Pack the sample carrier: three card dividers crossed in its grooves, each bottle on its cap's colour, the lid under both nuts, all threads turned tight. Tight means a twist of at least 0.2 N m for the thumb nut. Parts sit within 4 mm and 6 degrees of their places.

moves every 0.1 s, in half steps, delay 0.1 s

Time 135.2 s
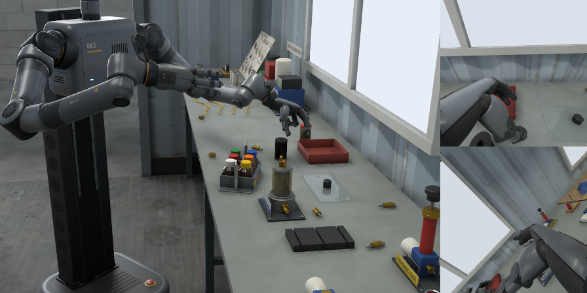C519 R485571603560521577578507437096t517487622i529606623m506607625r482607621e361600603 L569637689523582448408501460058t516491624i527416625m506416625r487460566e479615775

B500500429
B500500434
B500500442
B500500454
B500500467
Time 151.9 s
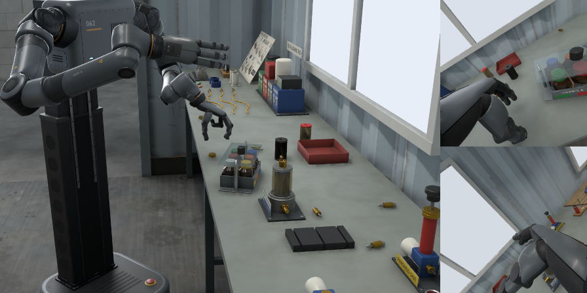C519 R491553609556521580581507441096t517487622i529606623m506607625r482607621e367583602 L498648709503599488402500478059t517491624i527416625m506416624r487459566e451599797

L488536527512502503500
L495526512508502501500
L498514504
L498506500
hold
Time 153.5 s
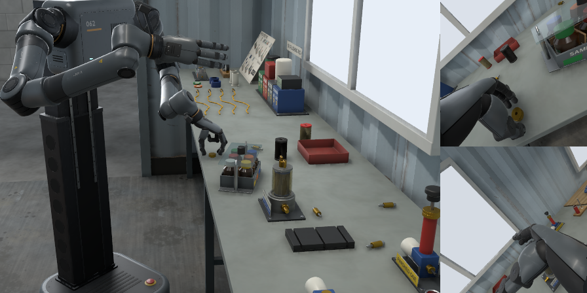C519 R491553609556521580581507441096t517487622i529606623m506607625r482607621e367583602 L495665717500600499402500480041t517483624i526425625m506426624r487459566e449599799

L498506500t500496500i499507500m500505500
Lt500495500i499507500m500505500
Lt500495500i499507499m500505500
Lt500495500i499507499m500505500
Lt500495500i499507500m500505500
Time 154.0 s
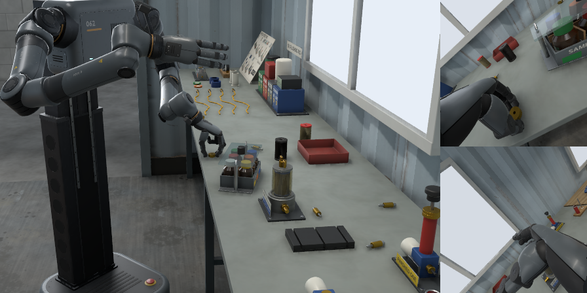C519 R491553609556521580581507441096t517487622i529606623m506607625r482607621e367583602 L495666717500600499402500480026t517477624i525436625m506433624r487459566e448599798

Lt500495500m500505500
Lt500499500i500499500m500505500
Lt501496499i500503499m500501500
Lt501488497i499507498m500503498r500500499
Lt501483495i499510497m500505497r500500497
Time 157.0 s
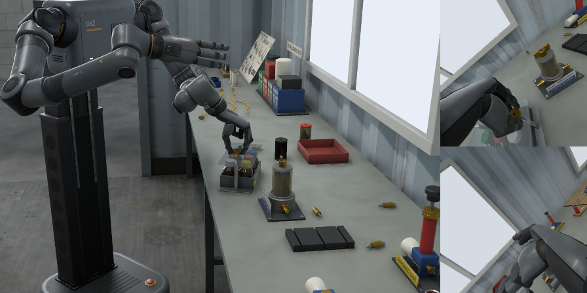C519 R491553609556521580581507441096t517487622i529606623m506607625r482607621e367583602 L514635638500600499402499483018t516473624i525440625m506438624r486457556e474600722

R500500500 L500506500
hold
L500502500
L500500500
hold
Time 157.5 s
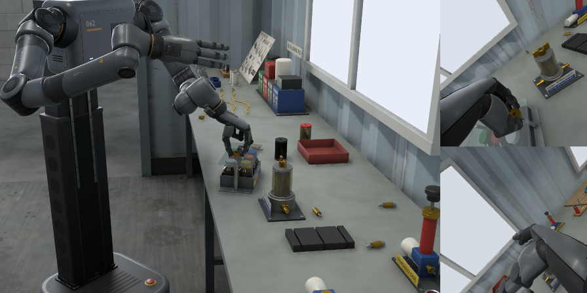C519 R491553609556521580581507441096t517487622i529606623m506607625r482607621e367583602 L514637638500600499402499483018t516473624i525440625m506438624r486457556e474601722

hold
L498502498498502500500
L498506496
L498510498498500500500
L500512500
L500514500
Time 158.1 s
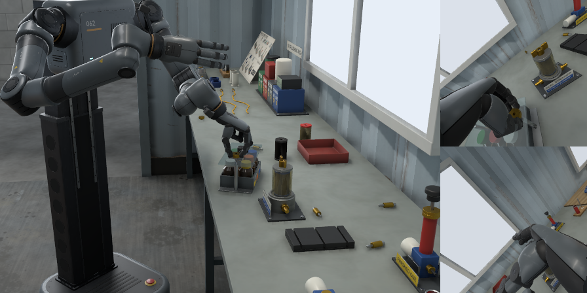C519 R491553609556521580581507441096t517487622i529606623m506607625r482607621e367583602 L514638637500600498401499483018t516473624i525440625m506438624r486457556e473601723

L500514500
L500512500
L498510500
L498504500
L498502498
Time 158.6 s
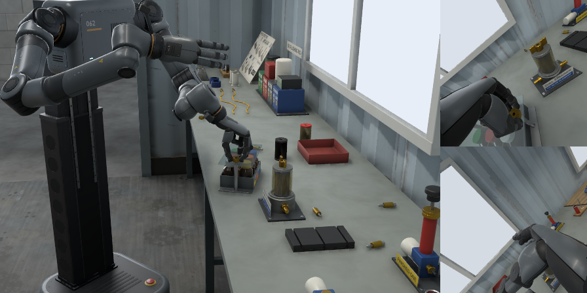C519 R491553609556521580581507441096t517487622i529606623m506607625r482607621e367583602 L514641637500600498401499483018t516473624i525441625m506438624r486457556e472602723

hold
hold
L498500498502538500500t503481495i499511496m500508497
L496500496502576500500e536500567
R500500500 L496500498502590500500
L496500498500590500500t503482495i499510496
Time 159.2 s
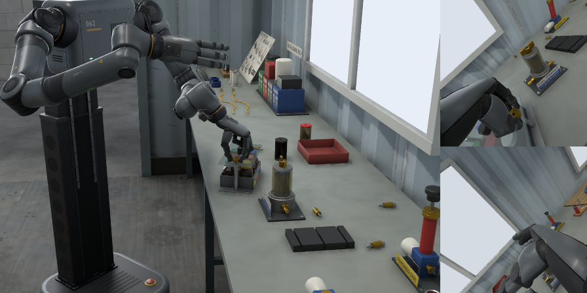C519 R491553609556521580581507441096t517487622i529606623m506607625r482607621e367583602 L514641637500600499401500511018t516473624i525441625m506437624r486457556e476602730

L496502498500588502500m500508497
L494502499500590502500t502483495e545470560
L494500500500590502500
L496500500498590502500
L496502502498590502500
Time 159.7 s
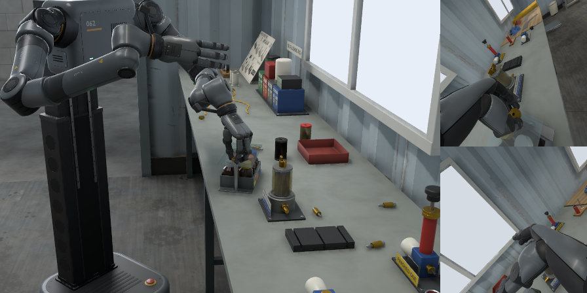C519 R491553609556521580581507441096t517487622i529606623m506607625r482607621e367583602 L513641637500600500443500582018t516473623i525441625m506437624r486457556e488595747

L496500502500588500500
L496502504500588500500
L498502504500590502500
R500500500 L500502504502590502500
L500502504502590502500
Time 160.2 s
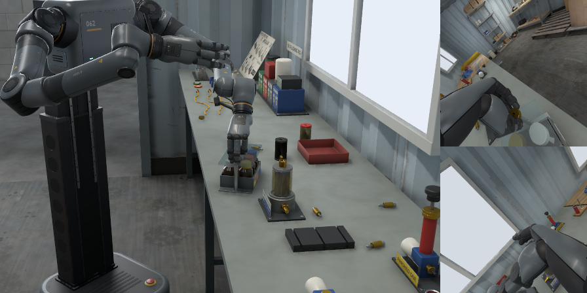C519 R491553609556521580581507441096t517487622i529606623m506607625r482607621e367583602 L512641637500600499523501597018t516474623i525441625m506438624r486457556e499580746

L498500504500590502500
L500500504500592502500
L500502504500592500500
L500500504502584500500
L500500502502552500500
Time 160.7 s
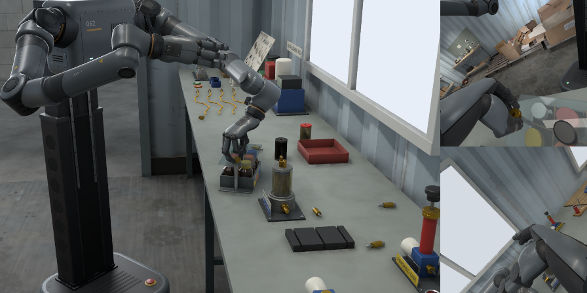C519 R491553609556521580581507441096t517487622i529606623m506607625r482607621e367583602 L512641638499600498589501546018t517474623i525440625m506438624r486457556e497574723

L500500502502520500500
hold
hold
L498500500t501487497i499507498m500505498
L498498500t501496499i500502499m500502499
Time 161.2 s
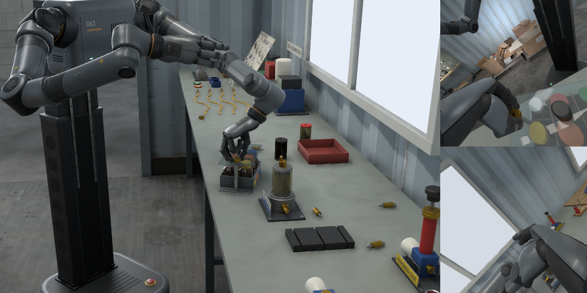C519 R491553609556521580581507441096t517487622i529606623m506607625r482607621e367583602 L512641638499600498597501524018t517474623i525441625m506438624r486457556e494571714

Lt500501500i500499500m500499500
L500496500500492500500t500501500i500499500m500499500
L500496498500456500500t500501500i500498500m500498500
L502496498500418500500t500502500i500498500m500498500
L502498500500400500500t500505500i501493500m500494500r500501502e530524620
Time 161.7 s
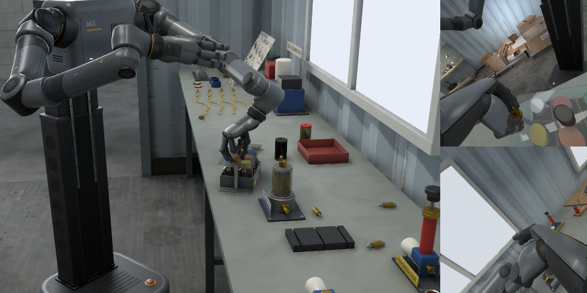C519 R491554609556521580581507441096t517487622i529606623m506607625r482607621e367583602 L512640638500600499593501538022t517476624i525438625m506436624r486457556e496573719

L502498502500398500500i501489499m500493500r500501505
L498500500498400500500t500502500i501490499r500502507e504522596
L496502496498404500500t500498500i500495500r500502506e486540575
R498500498 L496500496498406500500i500500501r500501505
L498500498498406498500r500500504e467552537
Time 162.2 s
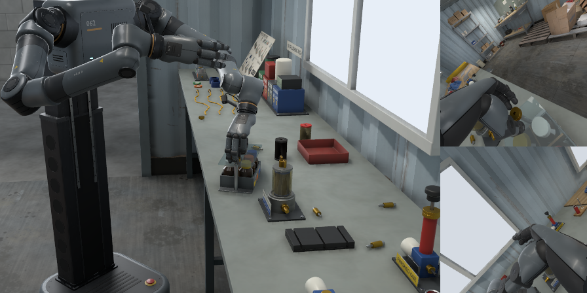C519 R491553609556521580581507441096t517487622i529606623m506607625r482607621e367583602 L513640638499600500525500597036t517480624i526427624m506429624r487460563e498580746

L500498496498404498500
L500500496498398498500
L500500498500390498500
L502500498500384498500
L502500498500382498500e445540420
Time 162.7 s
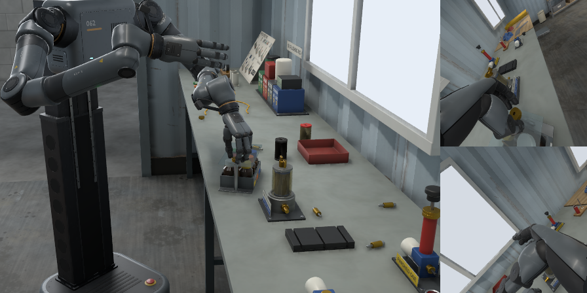C519 R491553609556521580581507441096t517487622i529606623m506607625r482607621e367583602 L513640638498600499437500577033t517478624i526428625m506429624r487460567e486596747

L502502498502382498500
L502500500502384498500e451504394
L500500500502414498500e471490420
L500498502504460498500
hold
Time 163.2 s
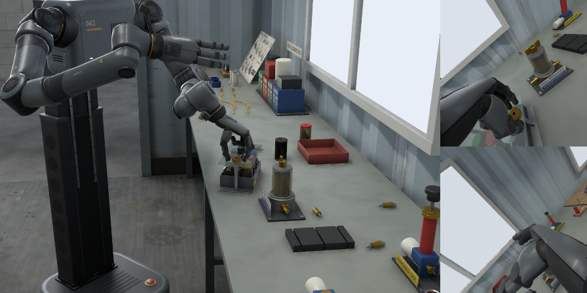C519 R491553609556521580581507441096t517487622i529606623m506607625r482607621e367583602 L513640637499600498401499487033t517478624i526428625m506429624r487460567e474601725

hold
Lt500499500i500503499
R500500500 L498502500t500495500i499507499m500505500
L498504500
L500504500t500495500
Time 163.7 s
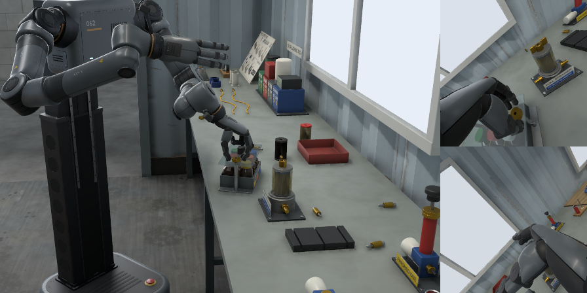C519 R491553609556521580581507441096t517487622i529606623m506607625r482607621e367583602 L514640638500600499401499483030t517477624i526431624m506430624r487460567e474600723

L500502500t500495500i500504500m500505500
L500502500t500501500m500505500
Lt500499499i500499500m500500501
L500504500t500493498i500501499m500501499r500500499
L498504500500506500500t501486497i500504499m500504498r500500497
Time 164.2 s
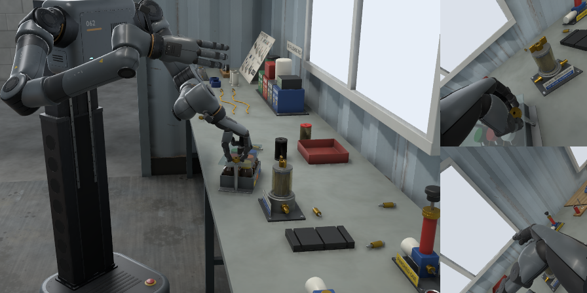C519 R491553609556521580581507441096t517487622i529606623m506607625r482607621e367583602 L514641638500600499401500483022t517474624i525436625m506435625r487460567e474600723

L498500500498538500500t501483495i499507498m500507496
L500500502498572500500t501485496r500500497
L500500502500588500500i499507498m500508497r500500497e543492581
L500498502500590500500r500500497
L500500500500590500500r500500497
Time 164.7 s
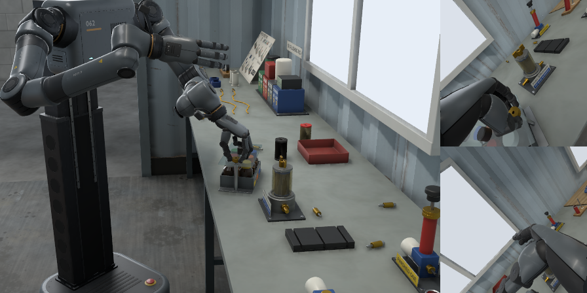C519 R491553609556521580581507441096t517487622i529606623m506607625r482607621e367583602 L513641637500600499404500528019t517470623i525436624m506435624r487460563e479601735

L502500502500590500500r500500497
R500500500 L502500502500590502500e548456550
R500500500 L500500500500590502500r500499497
L500500500498590502500
L500500500498590502500
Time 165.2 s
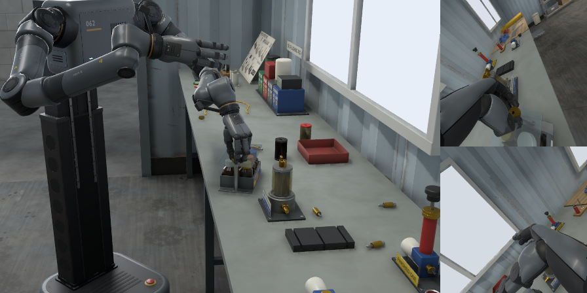C519 R491553609556521580581507441096t517487622i529606623m506607625r482607621e367583602 L513641638500600500458500591018t517470623i525436624m506435624r487459559e491591750

L502500500500590502500r500499499
L502500500500590502500
L502500500500590502500
L502500498500590502500
L500500498500590502500
